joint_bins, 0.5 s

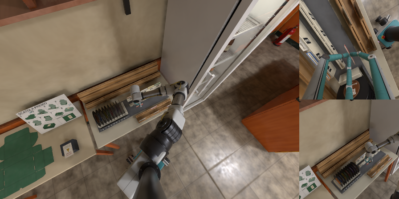R joints 34 66 -63 119 60 -81 -50, 415 -350 130, -4 -3 -100, -18 98 -2, 0, tips 0 -4 199, 6 4 200, -5 3 199. Torso joints 530. Base. Head -49 64. Camera 14 -58 1269, 29 -32 -90, -75 -66 0

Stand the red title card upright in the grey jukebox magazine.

132 98 121 87 118 130 115 7 128 128 128 128 128 128 128 128 128 128 128 128 128 128 128
